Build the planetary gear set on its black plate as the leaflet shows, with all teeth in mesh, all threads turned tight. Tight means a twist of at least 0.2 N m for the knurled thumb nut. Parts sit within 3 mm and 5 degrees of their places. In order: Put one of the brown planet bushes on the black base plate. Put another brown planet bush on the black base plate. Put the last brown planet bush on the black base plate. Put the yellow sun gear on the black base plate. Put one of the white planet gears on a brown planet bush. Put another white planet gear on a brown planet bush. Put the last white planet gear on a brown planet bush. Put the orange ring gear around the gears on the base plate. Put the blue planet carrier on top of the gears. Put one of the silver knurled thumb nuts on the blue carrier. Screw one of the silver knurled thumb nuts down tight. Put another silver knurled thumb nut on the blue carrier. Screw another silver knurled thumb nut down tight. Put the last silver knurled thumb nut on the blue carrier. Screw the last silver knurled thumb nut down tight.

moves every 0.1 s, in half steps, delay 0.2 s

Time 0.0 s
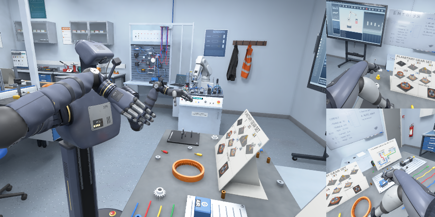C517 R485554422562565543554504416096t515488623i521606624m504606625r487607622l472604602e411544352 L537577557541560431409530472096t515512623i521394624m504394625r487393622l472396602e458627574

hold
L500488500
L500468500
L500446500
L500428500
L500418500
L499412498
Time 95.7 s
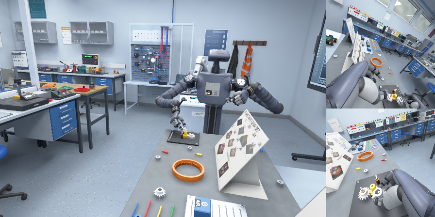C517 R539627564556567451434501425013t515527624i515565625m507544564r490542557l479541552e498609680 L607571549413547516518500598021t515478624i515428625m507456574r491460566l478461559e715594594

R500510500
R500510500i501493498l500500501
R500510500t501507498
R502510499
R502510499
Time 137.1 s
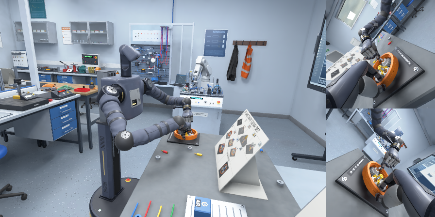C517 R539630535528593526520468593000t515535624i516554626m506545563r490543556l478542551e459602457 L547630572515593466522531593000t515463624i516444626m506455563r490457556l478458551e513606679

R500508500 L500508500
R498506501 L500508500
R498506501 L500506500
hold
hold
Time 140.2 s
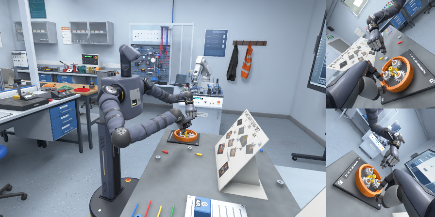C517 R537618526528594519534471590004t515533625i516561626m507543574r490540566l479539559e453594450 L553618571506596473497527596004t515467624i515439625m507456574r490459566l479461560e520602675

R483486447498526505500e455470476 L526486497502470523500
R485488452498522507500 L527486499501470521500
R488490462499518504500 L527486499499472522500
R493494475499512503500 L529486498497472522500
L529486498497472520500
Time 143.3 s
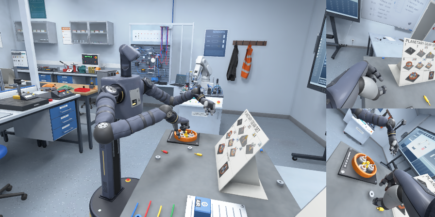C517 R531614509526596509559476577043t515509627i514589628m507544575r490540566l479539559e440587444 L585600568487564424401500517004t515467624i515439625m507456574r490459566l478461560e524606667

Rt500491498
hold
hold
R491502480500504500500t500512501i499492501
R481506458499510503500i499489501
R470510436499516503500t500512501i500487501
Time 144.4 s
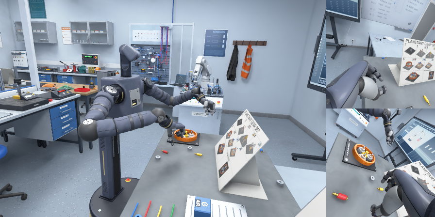C517 R522617488525597503572480566038t515510618i515581614m507544575r490540566l479539559e419580440 L585600568487564424401500517004t515467624i515439625m507456574r490459566l478461560e524606667

R460514408498520505500t499499499i500499498
R462514407498522505500t500502497i501496495m500500499r500500499
R462516407498522505500t500501497i500500498m500500501r500500501
R463516405496522506500t500500501i500499499m500500501r499500500
R463514405496522506500t500502500i500497499m500500499r500500499l500500499
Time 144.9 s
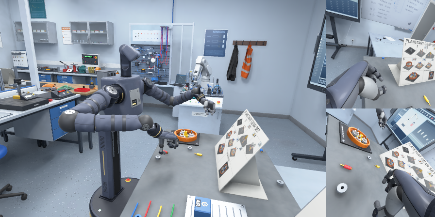C517 R511621462521598496585484550031t516515611i516578610m507544573r490540566l479539559e403570441 L585600568487564424401500517004t515467624i515439625m507456574r490459566l478461560e524606667

R464514407498522505500t500499500i500501500m499500500r500501500l500500501
R468516405498522505500t500502499i500498499m500500499r500500499l500500499
R472516404498522505500t501500497i500502500m500500501r500500501l500500501
R473514403499522504500
R477514402499522504500i500502500
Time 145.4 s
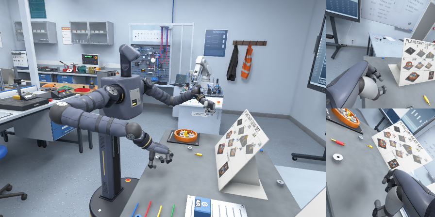C517 R501625435514598490594489532030t515515610i516576608m506544573r490540565l479539559e396565443 L585600568487564424401500517004t515467624i515439625m507456574r490459566l478461560e524606667

R479516401498522505500
R482516402498522507500
R483514402498522507500
R483514400498522505500
R485514399498522505500
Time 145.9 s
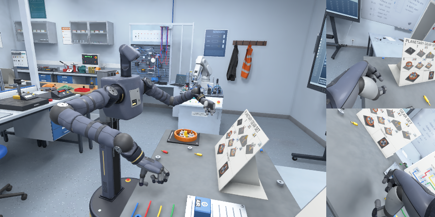C517 R495629408507599488599494511031t516515608i516578608m506544574r490540566l478539560e399568442 L585600568487564424401500517004t515467624i515439625m507456574r490459566l478461560e524606667

R488514402499522504500e545526490
R490512414499520504500
R493508428498516505500
R495508446497512503500
R497504463499508503500
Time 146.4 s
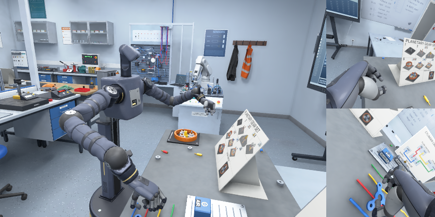C517 R491633382500599487600499491031t516515608i516578608m506544574r490540566l478539560e411576440 L585600568487564424401500517004t515467624i515439625m507456574r490459566l478461560e524606667

R497500480
hold
hold
hold
R502512506497502499500
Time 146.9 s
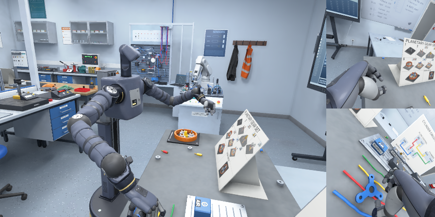C517 R490634375498599487599500487031t516515608i516578608m506544574r490540566l478539560e415577440 L585600568487564424401500517004t515467624i515439625m507456574r490459566l478461560e524606667

R503524509
R503532509
R503532508
R502528506
R499520504
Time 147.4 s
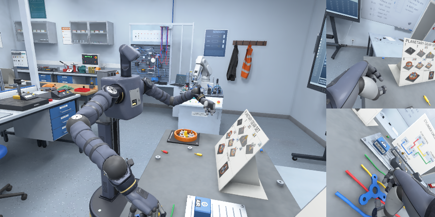C517 R491639376498599486599500486031t516515608i516578608m506544574r490540566l478539560e414579440 L585600568487564424401500517004t515467624i515439625m507456574r490459566l478461560e524606667

R499510503
hold
Rt500499500
hold
Rt500502499i500496500
Rt501505499i501495500
hold
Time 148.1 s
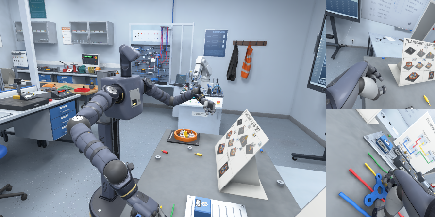C517 R491642377499599486599499485031t516515607i516578607m506544574r490540566l478539560e414580440 L585600568487564424401500517004t515467624i515439625m507456574r490459566l478461560e524606667

R498508501t501505500i501495501
Ri500496501
Rt500501500i500496501
Ri500499500r500500499
Rt500502499i501497499m500500497r500500497l500500498
Rt500505499i501495499l501500497
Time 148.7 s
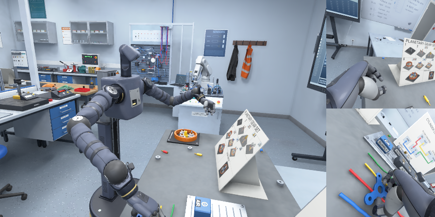C517 R491642377499599486599499485023t517520606i517573607m506544574r490540566l478539560e414580440 L585600569487564424401500517004t515467624i515439625m507456574r490459566l478461560e524606667

Rm500500497r500500497
Rt500506499i500494499m500500497r500500497l501501497
Rm500500497r500500497
Ri501494499m500500497r500500497l500500498
Rm500500497r500500497l500500498
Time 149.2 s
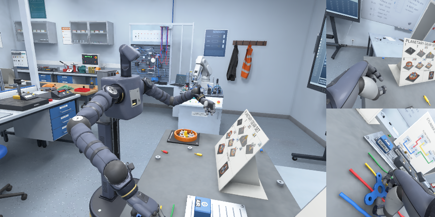C517 R491642377499599486599499485022t516521606i517572606m506544569r490540561l479540555e414580440 L585600569487564424401500517004t515467624i515439625m507456574r490459566l478461560e524606667

R500506500
Rm500500497r500501497l500501498e499516504
Re498524507
Re500524506
Rt501506499m500501498r500501499l500501498e504526505
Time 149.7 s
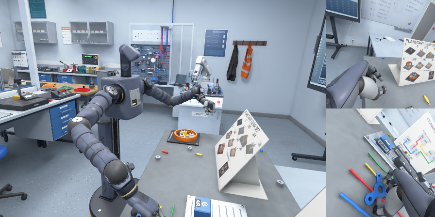C517 R491642377499599486599499485021t516521606i517572606m506544565r490541557l478541552e414582441 L585600568487564424401500517004t515467624i515439625m507456574r490459566l478461560e524606667

Re503528508
Re505528507
Rr499502499e505528509
Re508530510
Re510532509
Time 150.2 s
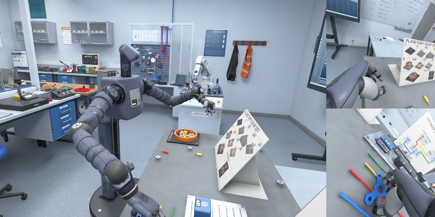C517 R491642377499599486599499486022t517521606i517572607m506545563r490542556l478542551e415589443 L585600568487564424401500517004t515467624i515439625m507456574r490459566l478461560e524606667

Re510528509
hold
hold
hold
R501488508
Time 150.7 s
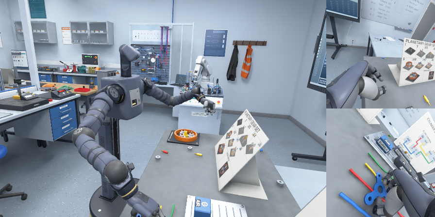C517 R491642377499599486599499486022t517522606i517572607m506545563r490543556l478542550e417594444 L585600568487564424401500517004t515467624i515439625m507456574r490459566l478461560e524606667

R505468519500496500500
R511452543499490498500
R519452570502484499500
R525462587502478499500
R530474595500476500500
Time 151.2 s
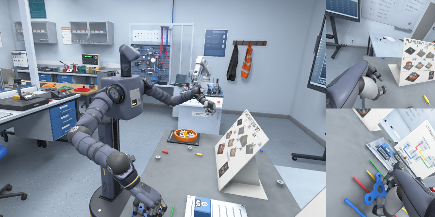C517 R494634387500599486600499493022t517521607i517572607m506545563r490543556l478542550e411591444 L585600568487564424401500517004t515467624i515439625m507456574r490459566l478461560e524606667

R531482597500476500500
R530488600503476501500
R530490600503476501500
R530490600502476499500
R532492599502474499500
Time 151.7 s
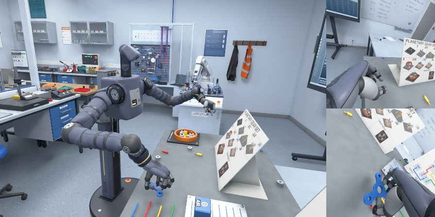C517 R502629414502599486599500516022t517521607i517572607m506545563r490543556l478542550e406589444 L585600568487564424401500517004t515467624i515439625m507456574r490459566l478461560e524606667

R532492599502474499500
R532490599502476499500
R531492602502476499500
R531492602500476500500
R532492599500476500500
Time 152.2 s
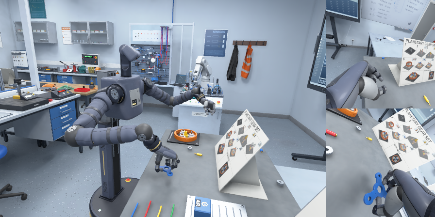C517 R511627442506599487592500539022t517521607i517572607m506545563r490543556l478542550e410593445 L585600568487564424401500517004t515467624i515439625m507456574r490459566l478461560e524606667

R532490599502476499500
R530490600503476501500
R530492600500474500500
R532492599500474500500
R532490599500476500500
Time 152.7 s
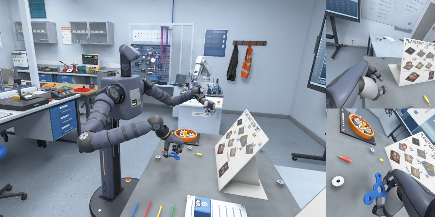C517 R520625469508599489580500559022t517521607i517572607m506545563r490543556l478542550e424601447 L585600568487564424401500517004t515467624i515439625m507456574r490459566l478461560e524606667

R530490600500476500500
R530492600502476499500
R530492600502476499500
R530492600500476500500
R529492598500476500500
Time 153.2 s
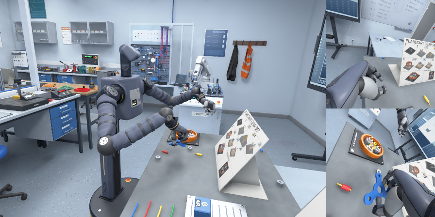C517 R528623497510599491564500576022t517521607i517572607m506545563r490543556l478542550e444607454 L585600568487564424401500517004t515467624i515439625m507456574r490459566l478461560e524606667

R530490600500476500500
R532490599500476500500
R532492599502476499500
R529494598502476499500
R529498598500476500500
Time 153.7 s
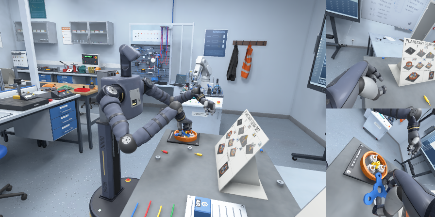C517 R537620525512599494545500589022t517521607i517572607m506545563r490543556l478542550e466609466 L585600568487564424401500517004t515467624i515439625m507456574r490459566l478461560e524606667

R529502598500476500500
R526508584500478500500
R520514567502484499500
R512522545501490497500
R506526523499494498500
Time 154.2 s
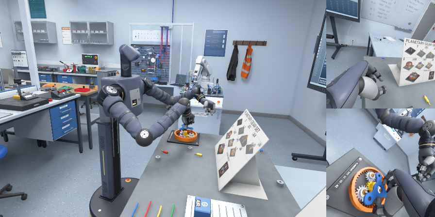C517 R545622550512599496525501597022t517521607i517572607m506545563r490543556l478542550e482608482 L585600569487564424401500517004t515467624i515439625m507456574r490459566l478461560e524606667

R503516509
R501504502
hold
hold
R499502498502498499500
R499504496501496497500
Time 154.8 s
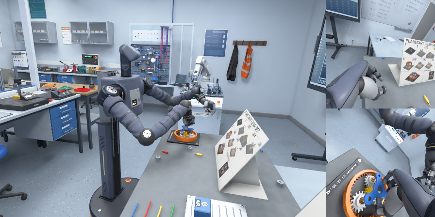C517 R546626553513599496523501597022t517521607i517572607m506545563r490543556l478542550e482609484 L585600568487564424401500517004t515467624i515439625m507456574r490459566l478461560e524606667

R499506496
R501504497
R502502499
R501502502
R499502503
